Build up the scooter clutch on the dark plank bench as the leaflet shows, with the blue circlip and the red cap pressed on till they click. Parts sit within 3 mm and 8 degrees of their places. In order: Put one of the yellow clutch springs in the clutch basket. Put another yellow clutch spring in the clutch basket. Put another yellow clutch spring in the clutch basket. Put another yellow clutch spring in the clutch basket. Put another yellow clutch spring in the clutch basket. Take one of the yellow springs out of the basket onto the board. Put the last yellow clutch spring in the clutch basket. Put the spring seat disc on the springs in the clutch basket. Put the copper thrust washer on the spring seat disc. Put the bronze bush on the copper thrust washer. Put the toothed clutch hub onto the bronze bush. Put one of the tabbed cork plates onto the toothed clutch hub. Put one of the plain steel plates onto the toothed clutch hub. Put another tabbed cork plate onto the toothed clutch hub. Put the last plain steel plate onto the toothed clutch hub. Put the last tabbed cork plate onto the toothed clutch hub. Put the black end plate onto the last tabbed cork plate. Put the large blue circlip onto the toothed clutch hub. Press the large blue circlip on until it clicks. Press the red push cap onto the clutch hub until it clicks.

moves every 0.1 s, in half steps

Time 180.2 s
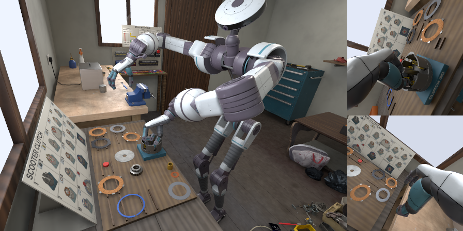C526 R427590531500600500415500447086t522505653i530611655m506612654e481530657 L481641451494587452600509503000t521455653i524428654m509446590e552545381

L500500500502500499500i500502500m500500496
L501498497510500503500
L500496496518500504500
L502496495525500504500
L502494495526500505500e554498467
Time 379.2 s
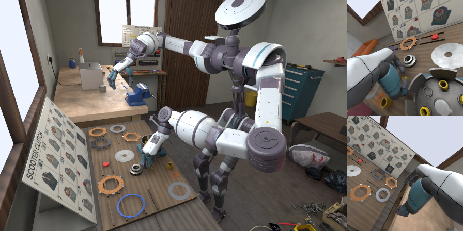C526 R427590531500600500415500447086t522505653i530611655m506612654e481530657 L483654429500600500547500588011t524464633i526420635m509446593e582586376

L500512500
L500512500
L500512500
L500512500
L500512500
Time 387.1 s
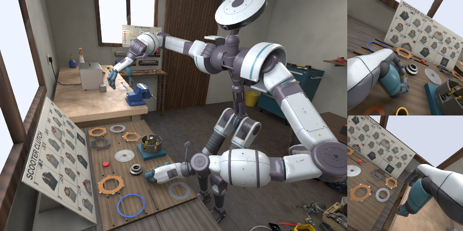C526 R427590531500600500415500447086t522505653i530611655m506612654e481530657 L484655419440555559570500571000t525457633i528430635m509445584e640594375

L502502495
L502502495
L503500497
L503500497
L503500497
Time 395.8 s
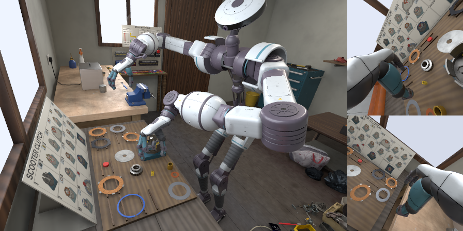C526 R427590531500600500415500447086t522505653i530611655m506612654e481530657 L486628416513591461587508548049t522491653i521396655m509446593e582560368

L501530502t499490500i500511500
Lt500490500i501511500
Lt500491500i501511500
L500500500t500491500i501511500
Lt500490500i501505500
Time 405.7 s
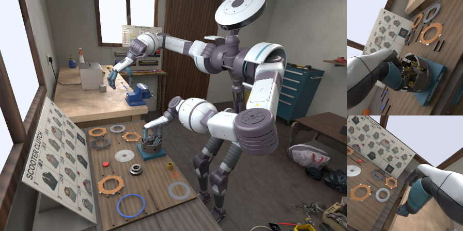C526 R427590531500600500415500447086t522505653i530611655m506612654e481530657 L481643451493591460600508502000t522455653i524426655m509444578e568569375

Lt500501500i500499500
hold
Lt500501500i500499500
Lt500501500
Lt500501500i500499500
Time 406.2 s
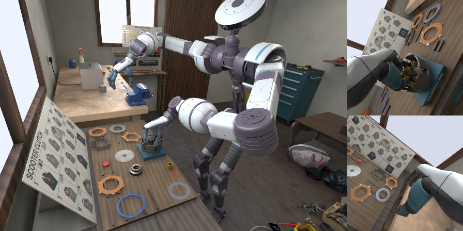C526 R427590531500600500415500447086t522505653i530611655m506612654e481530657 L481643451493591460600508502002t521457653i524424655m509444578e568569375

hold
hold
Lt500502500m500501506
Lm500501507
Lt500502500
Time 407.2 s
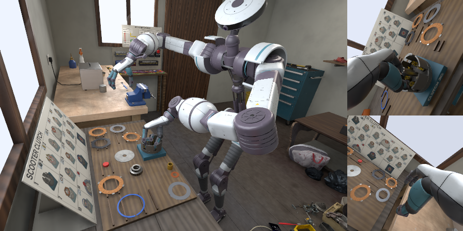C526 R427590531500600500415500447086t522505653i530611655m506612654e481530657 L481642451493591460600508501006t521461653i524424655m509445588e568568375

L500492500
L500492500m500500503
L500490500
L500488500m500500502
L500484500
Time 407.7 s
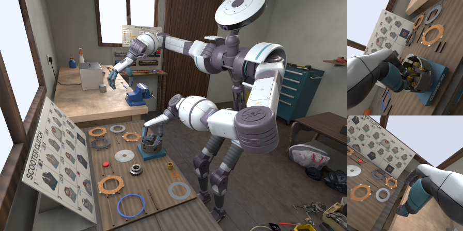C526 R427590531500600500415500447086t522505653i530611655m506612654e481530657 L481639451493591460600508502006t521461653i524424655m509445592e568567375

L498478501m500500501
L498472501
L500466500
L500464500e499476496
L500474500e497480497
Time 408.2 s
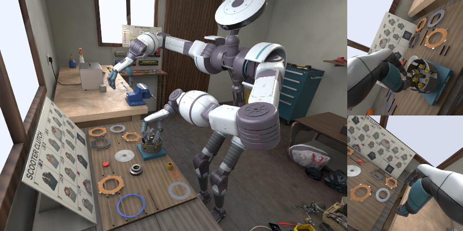C526 R427590531500600500415500447086t522505653i530611655m506612654e481530657 L480632451493591460600508501006t521461653i524424655m509445593e568563374

hold
hold
hold
hold
hold
L500482500
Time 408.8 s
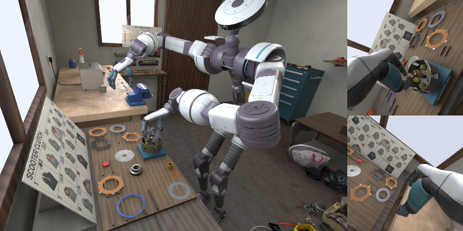C526 R427590531500600500415500447086t522505653i530611655m506612654e481530657 L481631451493591460600508501006t521461653i524424655m509445593e568562374

L496464500
L478452498506500500500
L457454495516498498500e499472496
L433458491525496497500e497474497
L417462489530494495500e494482500
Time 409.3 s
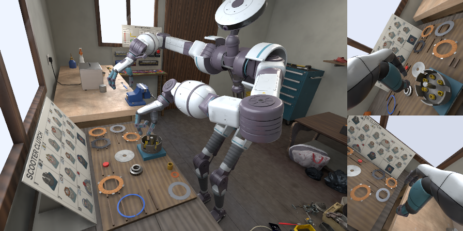C526 R428590531500600500415500447086t522505653i530611655m506612654e481531657 L471620451495596471600506504006t521461653i524424655m509445593e567556373

L408464488533494496500e491490504
L408466488533494498500e486492507
L419470490530496500500
L433474491525496499500
L450482493519496499500
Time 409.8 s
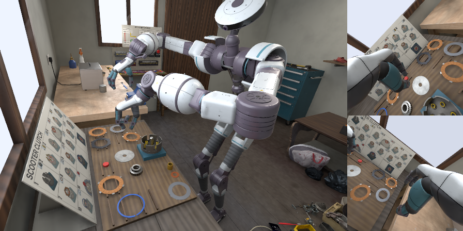C526 R427590531500600500415500447086t522505653i530611655m506612654e481530657 L451613449499600495600501510006t521461653i524424655m509445593e563554375

L466490496513498500500
L482494498507500502500
hold
hold
hold
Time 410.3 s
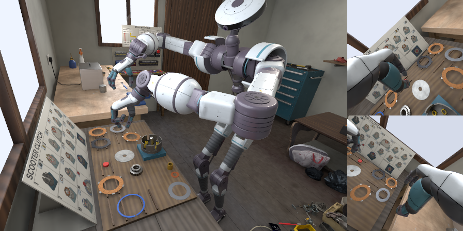C526 R427590531500600500415500447086t522505653i530611655m506612654e481530657 L448612449499600500600501510006t521461653i524424655m509445593e562555375

hold
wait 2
Lt500502501i500497501m500500501
Lt500513503i500484503m499499513
Lt500531503i502466502m498488538
Lt501540500i504457498m497454555
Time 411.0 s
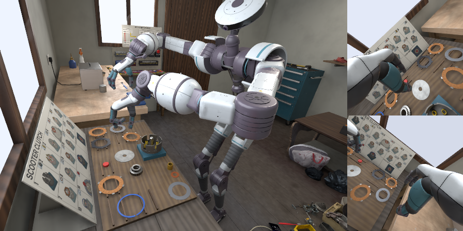C526 R427590531500600500415500447086t522505653i530611655m506612654e481530657 L448612449499600500600501510029t521475656i524406658m508444610e563555375

Lt501539496i506464495m498429544
Li505480496m499439521
Lt500512497m500471502
Lm500490500
Lm500496500
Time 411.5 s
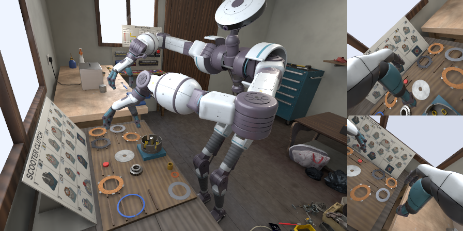C526 R427590531500600500415500447086t522505653i530611655m506612654e481530657 L448612449499600500600501510119t522513652i530370653m505371654e563555375

hold
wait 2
L500520500t500492501i500506501m500503500
L500540500t500489501i500510501m500506500
L502556499t500487501i500511501m500509500e501524504
L502558499t500493500i500510500m500510500e501522504
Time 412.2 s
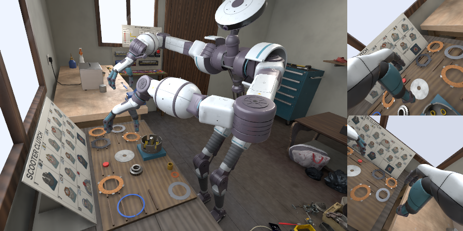C526 R428590531500600500415500447086t522505653i530611655m506612654e481530657 L448619449499600500600501510104t522503653i530380655m506376655e563559376

L502560499t500494500i500505500m500511500
L502562499t499495500i500504500m500505500
L500560500i500503500m500505500
L500560500500500500500t500496500i500501500m500501500
L501562502t500493500i500503500m500502500e500528506
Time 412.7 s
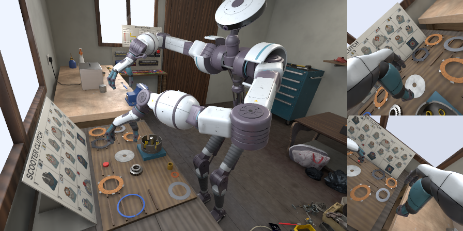C526 R427590531500600500415500447086t522505653i530611655m506612654e481530657 L448634449499600500600501510087t521495653i530388655m506386655e563567377

L502560499t500501500i500501500m500502500e500526506
L501560502e501528508
L501558502t500504500
L500548500
L502536499
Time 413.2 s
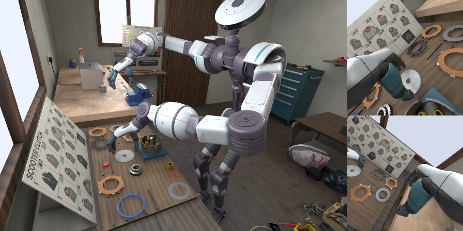C526 R427590531500600500415500447086t522505653i530611655m506612654e481530657 L448648449500600500599500510086t521495653i530389655m506388655e564574379

L500518500
hold
hold
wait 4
L500502500
L500506500
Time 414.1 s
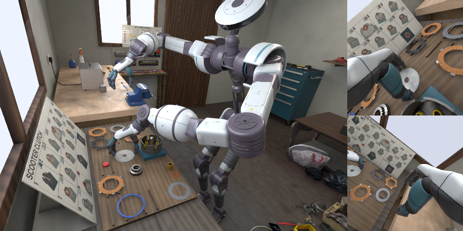C526 R427590531500600500415500447086t522505653i530611655m506612654e481530657 L448651449499600500599501510086t521495653i530389655m506388655e564575380

L500512500
L500514500
L502512499
L502510499
hold
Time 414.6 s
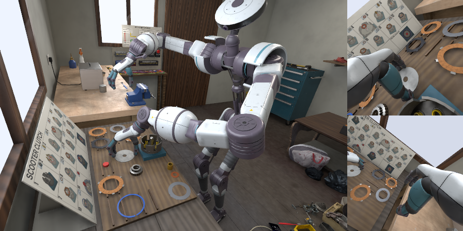C526 R427590531500600500415500447086t522505653i530611655m506612654e481530657 L448653449499600500599501510087t521495653i530389655m506388654e564577380

L500500500m500501500
hold
hold
hold
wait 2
Lt500497500i500502500m500502500
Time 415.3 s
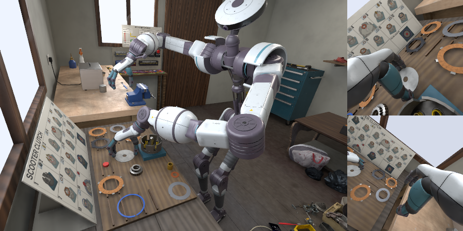C526 R428590531500600500415500447086t522505653i530611655m506612654e481530657 L448653449499600500599501510086t521495653i530389655m506389654e564577380

Lt500494500i500506500m500506500
Lt500491500i500509500m500509500
Lt500495500i500505500m500505500
Lt500495500i500505500m500499500
Lt500499500i500501500m500501500
Lt500494500i500504500m500503500
L500504500t501488500i500508500m500505500
Lt501485500i500510500m500506500
hold
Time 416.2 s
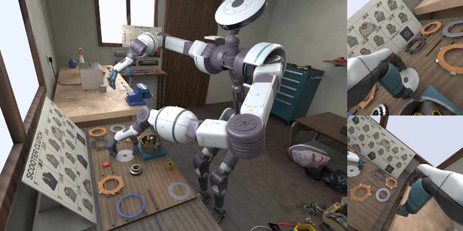C526 R428590531500600500415500447086t522505653i530611655m506612654e481530657 L448653449499600500599501510074t521489654i530396655m506393655e564577380

hold
L500502500t501486499
L500496500
L500486500
L500470500
L500456500
L500444500
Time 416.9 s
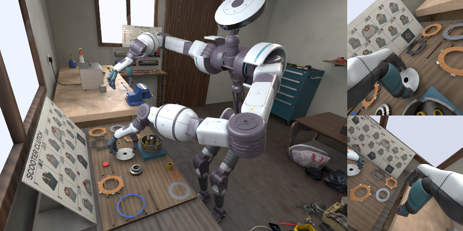C526 R427590531500600500415500447086t522505653i530611655m506612654e481530657 L448648449499600500599501510073t521489654i530397655m505393655e564575379

L501436502e496464491
L508428504e500458487
L520426507e505458485
L548434518e522468479
L574444526e532476477
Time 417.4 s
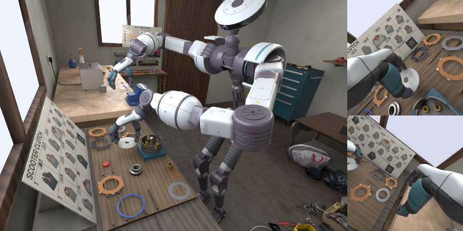C526 R427590531500600500415500447086t522505653i530611655m506612654e481530657 L451632450499600500599501510073t521489654i530397655m505393655e566566376

L594454533501500497500e538482477
L596456534e539484479
L592460534e534484483
L581466529e529486485
L562476522e519490489
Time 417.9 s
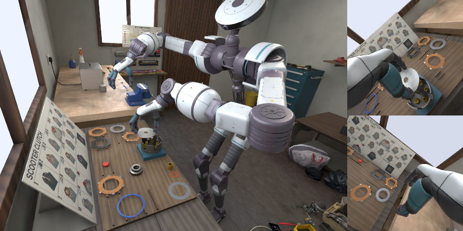C526 R428590531500600500415500447086t522505653i530611655m506612654e481530657 L475620459499600500599501510073t521489654i530397655m505393655e576562371

L540484517e511492494
L520492507
hold
hold
L500500500
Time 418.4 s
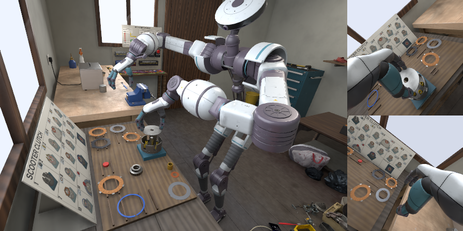C526 R427590531500600500415500447086t522505653i530611655m506612654e481530657 L481618461500600500599500510073t521489654i530397655m505393655e577561370

hold
hold
hold
L500512500
L498526501
L498538501
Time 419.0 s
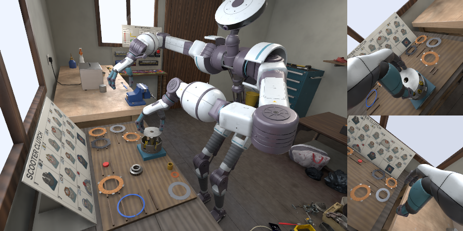C526 R427590531500600500415500447086t522505653i530611655m506612654e481530657 L481622461500600500599500510073t521489654i530397655m505393655e577563370

L497538499
L500532500
L502522499
L500510500e500500500
hold
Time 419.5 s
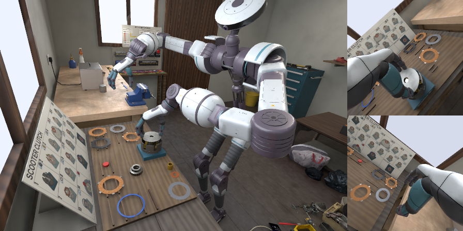C526 R427590531500600500415500447086t522505653i530611655m506612654e481530657 L481628461500600500599500510073t521489654i530397655m505393655e578567371

hold
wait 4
L500500500
L500504500
L500506500
L500508500
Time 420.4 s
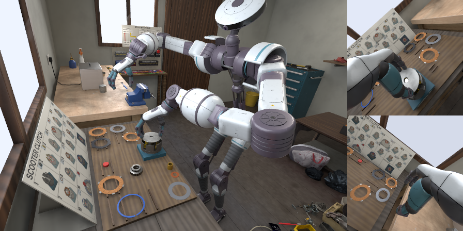C526 R427590531500600500415500447086t522505653i530611655m506612654e481530657 L480629461500600500599500510073t521489654i530397655m505393655e578567371

L500508500
L502510499
L502512499
L500512500
L500512500
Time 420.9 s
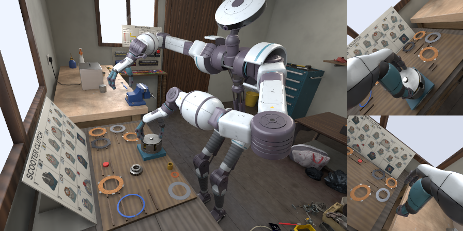C526 R427590531500600500415500447086t522505653i530611655m506612654e481530657 L481632461500600500599500510073t521489654i530397655m505393655e578569371

L500510500
L500510500
L500510500
L500498500
hold
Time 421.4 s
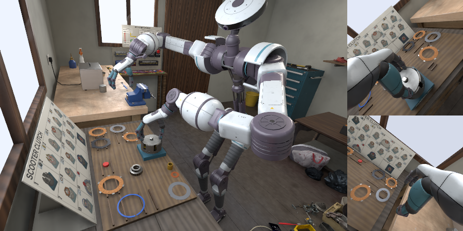C526 R428590531500600500415500447086t522505653i530611655m506612654e481530657 L481633461500600500599500510073t521489653i530397655m505393655e579570371

hold
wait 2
L500500500i499508499
Lt501490499i499505499m501503499
L500500500t500498500i500499500m501501499
Lt500503500i500496500m501499500
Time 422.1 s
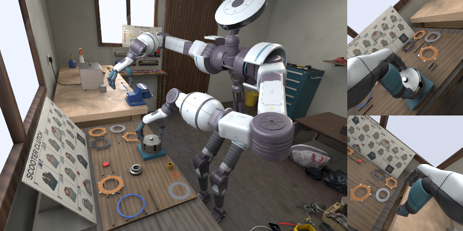C526 R427590531500600500415500447086t522505653i530611655m506612654e481530657 L481633461500600500599500510074t521489653i530397655m506393655e579570371

Li500495500m500499500
Lt500504500i500494500
Li500494500
Li500494500
Li500493500
